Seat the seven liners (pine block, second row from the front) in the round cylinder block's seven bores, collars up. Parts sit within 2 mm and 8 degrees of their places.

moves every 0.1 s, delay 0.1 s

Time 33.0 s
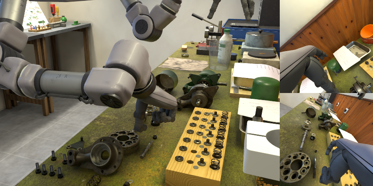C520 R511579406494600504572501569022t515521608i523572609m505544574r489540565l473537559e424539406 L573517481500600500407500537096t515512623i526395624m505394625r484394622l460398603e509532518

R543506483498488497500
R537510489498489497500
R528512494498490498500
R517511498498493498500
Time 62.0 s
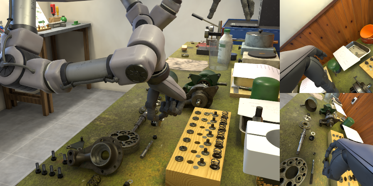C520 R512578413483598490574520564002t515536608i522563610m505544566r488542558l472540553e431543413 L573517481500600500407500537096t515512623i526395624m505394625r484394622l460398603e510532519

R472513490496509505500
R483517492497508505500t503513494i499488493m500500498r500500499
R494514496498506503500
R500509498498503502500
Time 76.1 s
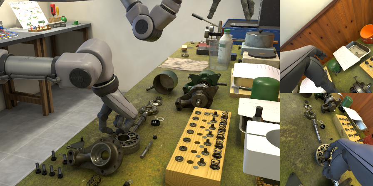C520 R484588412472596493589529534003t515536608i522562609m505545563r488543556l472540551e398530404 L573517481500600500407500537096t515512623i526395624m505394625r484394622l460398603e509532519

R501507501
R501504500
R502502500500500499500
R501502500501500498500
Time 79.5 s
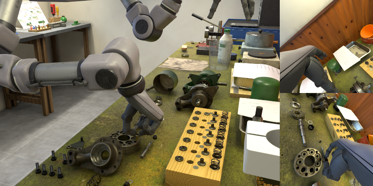C520 R498586408472596492590529534003t515536608i522562609m505545563r488543556l472540551e412538408 L574517481500600500407500537096t515512623i526395624m505394625r484394622l460398603e509532519

R469502512494498499500
R478503508496499499500
R488504504498500500500
R495506502
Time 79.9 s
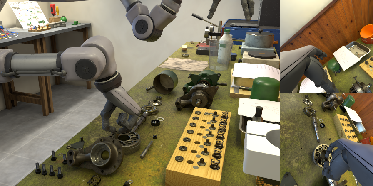C520 R485587412474595483589530533003t515536608i522562609m505545563r488543556l472540551e398531405 L573517481500600500407500537096t515512623i526395624m505394625r484394622l460398603e510532519

R499508501
R500507500
R501505500
R502503500500500499500
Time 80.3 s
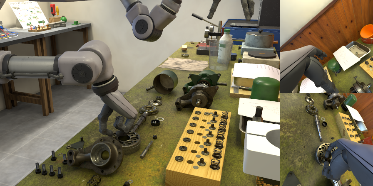C520 R484590412474595482589531533003t515536608i522562609m505545563r488543556l472540551e397532407 L573517481500600500407500537096t515512623i526395624m505394625r484394622l460398603e509532519

R502501501501500497500
R500500500502500494500
R498500499503500491500
R496500499504499489500
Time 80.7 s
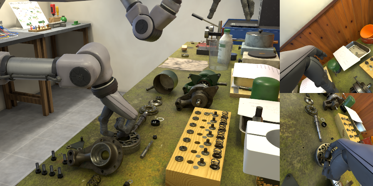C520 R485590413478596484591526533002t515536608i522562609m505545563r488543556l472540551e396531407 L573517481500600500407500537096t515512623i526395624m505394625r484394622l460398603e509532519

R496501498504499488500
R496502498504500490500
R497502499503501493500
R498502499
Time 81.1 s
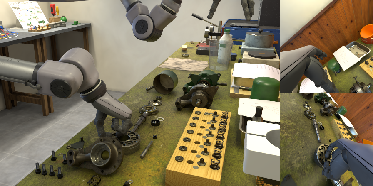C520 R484591412494599489593510535002t515536608i522562609m505545563r488543556l472540551e388522402 L573517481500600500407500537096t515512623i526395624m505394625r484394622l460398603e509532519

R499502499500500500500
R500502500
hold
hold
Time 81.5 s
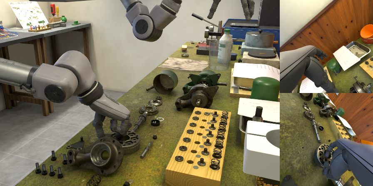C520 R484591412496599490594507535002t515536608i522562609m505545563r488543556l472540551e387522402 L573517481500600500407500537096t515512623i526395624m505394625r484394622l460398603e509532519

Rt502510496i499490496
R499502500t501503499i500497499
Rt500499500i500501500
hold
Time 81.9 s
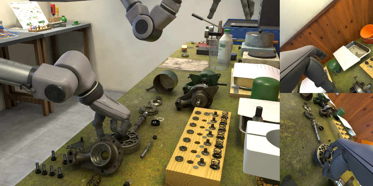C520 R484591412496599490594507535003t515536609i522562609m505545563r488543556l472540551e387522403 L573517481500600500407500537096t515512623i526395624m505394625r484394622l460398603e509532519

Rt500499499i500502500
Rt500498500
Rt500499500
R501497500t500496500i500505500
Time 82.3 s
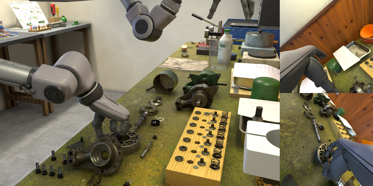C520 R484592412496599490594507535005t515534608i522563608m505545563r488543556l472540551e387522403 L573517481500600500407500537096t515512623i526395624m505394625r484394622l460398603e509532519

R502492501t500491501i501510501m500499504r500499504l500499503
R508485503500497500500t500488501i501510501m500500506r500498506l501498505
R515479506501492500500t500490501i500505501m500500506r500497507l501498506
R526478510502489500500t500494499m500500506r500499505l500499505
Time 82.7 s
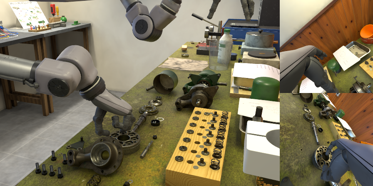C520 R486587413497599490592507538019t515525609i523573609m505544568r489541561l473538554e388521401 L573517481500600500407500537096t515512623i526395624m505394625r484394622l460398603e509532519

R535481514502489500500i500499500m500499505r500500504l500500504
R540486517502490500500t501499500i500499500
R542489517502489500500m500500502
R543493518502489500500
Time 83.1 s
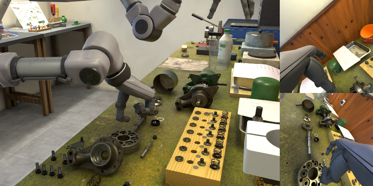C520 R501579419498600493585505553022t515521608i523572610m505543573r489540565l473538559e402534407 L573517481500600500407500537096t515512623i526395624m505394625r484394622l460398603e509532518

R543496518502489500500
R543498518501489500500
R543499517501490500500
R544501518502489500500
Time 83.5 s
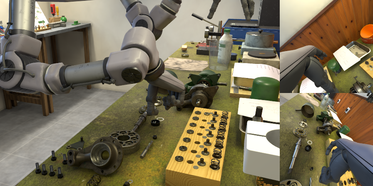C520 R520578427499600495575504566022t516521609i523572610m505544574r489540566l473538559e426547420 L573517481500600500407500537096t515512623i526395624m505394625r484394622l460398603e509532518

R542503517502489500500
R542506518502489500500
R542508518501490499500
R536509515501491499500
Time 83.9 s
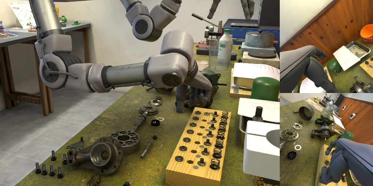C520 R539580435499600499562502578022t516521609i523572610m505544574r489540566l473538559e450549431 L573517481500600500407500537096t515512623i526395624m505394625r484394622l460398603e509532518

R528510511501491499500
R518509507501493500500
R510506504501496500500
R503503502
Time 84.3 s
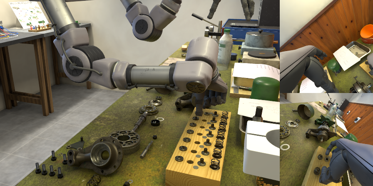C520 R550584440499600500553500585022t516521609i523572610m505544574r489540566l473538559e464545435 L573517481500600500407500537096t515512623i526395624m505394625r484394622l460398603e509532518

R501502501
hold
hold
hold
hold
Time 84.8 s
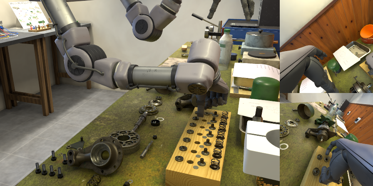C520 R551585440500600500552500585022t516521609i523572610m505544574r489540566l473538559e465544435 L573517481500600500407500537096t515512623i526395624m505394625r484394622l460398603e509532519

hold
R503504501
R506507503
R505507503
R502505501
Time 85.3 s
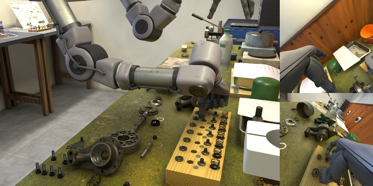C520 R552586441499600501552500585022t516521609i523572610m505544574r489540566l473538559e466544436 L573517481500600500407500537096t515512623i526395624m505394625r484394622l460398603e509532519

R501502499
Rt499500500
hold
hold
Rt500503500i500497500
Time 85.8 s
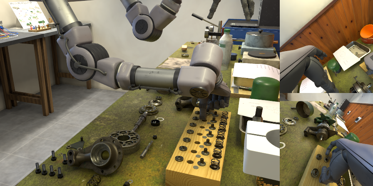C520 R553587441500600501552500585022t516521608i523572609m505544574r489540566l473538559e467544436 L573517481500600500407500537096t515512623i526395624m505394625r484394622l460398603e509532519

Rt500505500i500495500
hold
Ri500496500
Ri500496500
Rt500501500i500496500
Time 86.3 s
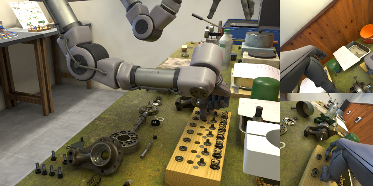C520 R553587441500600500552500585015t516525608i523567609m505544574r489540566l473538559e467544436 L573517481500600500407500537096t515512623i526395624m505394625r484394622l460398603e509532519

Rt500502500i500496500
Rt500503500i500501500
Rt500504500
hold
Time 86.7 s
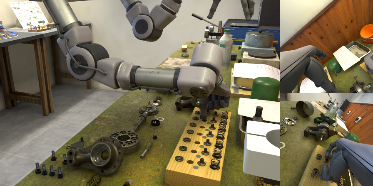C520 R553587441500600500552500585011t516528608i522564609m505544574r489540566l473538559e467544436 L573517481500600500407500537096t515512623i526395624m505394625r484394622l460398603e509532519

Rt500503501
Rt500503501
hold
Rt500502500
Rt500502500
hold
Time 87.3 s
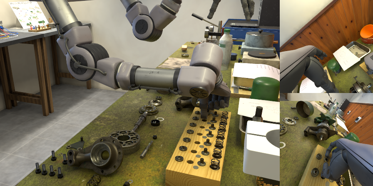C520 R553587441500600500552500585007t516533608i523566609m505544574r489540566l473538559e467544436 L573517481500600500407500537096t515512623i526395624m505394625r484394622l460398603e509532519

Rt500502500
hold
Rt500502500
hold
hold
Rt500501501
hold
Rt499502501
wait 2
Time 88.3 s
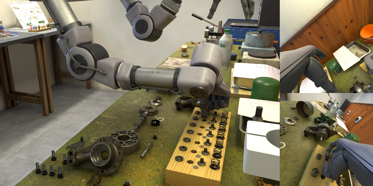C520 R553587441500600500552500585003t516536608i523566609m505544574r489540566l473538559e467544436 L573517481500600500407500537096t515512623i526395624m505394625r484394622l460398603e509532519

Rt500501500
Rt500501500
hold
Rt500498500i500498500
Rt501501499i500496499m500500499r500500499l500500499
Rm500500497r500500498l500500498
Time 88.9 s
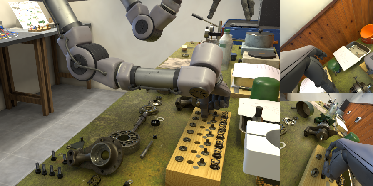C520 R553587441500600500552500585003t515537608i523565609m505544574r489540566l473538559e467544436 L573517481500600500407500537096t515512623i526395624m505394625r484394622l460398603e509532519

Rr500500497
Rt500502499m500500497l500500498
hold
hold
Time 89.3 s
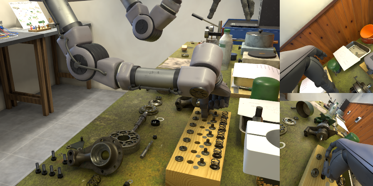C520 R553587441500600500552500585002t516537608i522564609m505544570r489540563l473538557e467544436 L573517481500600500407500537096t515512623i526395624m505394625r484394622l460398603e509532519

R500498501
R500495501r500500499
R501490501i500497499
R499486499t501503499i500496499m500500499l500501499
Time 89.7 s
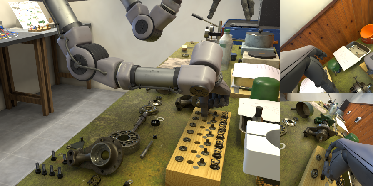C520 R553585441499600500552500585002t515537608i522564609m505544570r489540562l473538556e467544436 L573517481500600500407500537096t515512623i526395624m505394625r484394622l460398603e509532519

R491485494498505502500t501504498r500501499
R480487489497510504500t501505498i500495498m500500498
R469490483497511504500t501506497i500494497r500501498l500500499
R462492478498512505500t501507497m500500498
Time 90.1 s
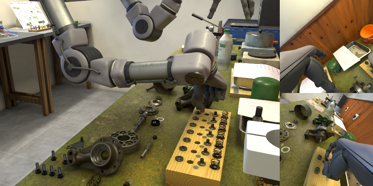C520 R547580438496600498560504580002t515537608i522563609m505544568r488541561l473539555e463545435 L573517481500600500407500537096t515512623i526395624m505394625r484394622l460398603e509532519

R459495475497513505500i499493497l500500498
R459498476497512505500t502508496m500500498r500500499
R459500476497512505500t502509496i499492496r500500499
R458500475497513506500
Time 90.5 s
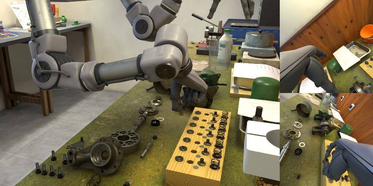C520 R529578427489599494573512567002t515537608i522563609m505544566r488542559l473539554e446548426 L573517481500600500407500537096t515512623i526395624m505394625r484394622l460398603e510532519

R459501475497512505500t502510495i499490495m500501499r500501498l500501499
R460504474497512505500
R459507473497513505500t503511494i499489494m500501498l500501498
R462509474497512505500
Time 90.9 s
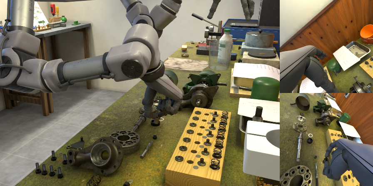C520 R510579416480598493583521551002t514537608i522563609m505545565r488543557l472540553e427545415 L573517481500600500407500537096t515512623i526395624m505394625r484394622l460398603e510532519

R472512478497511505500
R485514484498510504500
R495513491499507503500t504512494i499488494m500500499r500500499
R500509496499504502500
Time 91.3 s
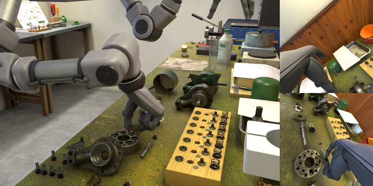C520 R499584407472596494589528535002t514537608i522563609m505545564r488543557l472540551e414538407 L573517481500600500407500537096t515512623i526395624m505394625r484394622l460398603e509532519

R502504499
R502502500
R501501500
hold
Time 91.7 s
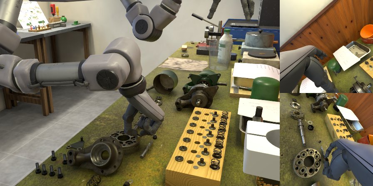C520 R500586407471596493589529534002t514537608i522563609m505545563r488543556l472540551e415539408 L573517481500600500407500537096t515512623i526395624m505394625r484394622l460398603e509532519

hold
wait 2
R490500500500500499500
R479501501501500498500
R474502502501500498500
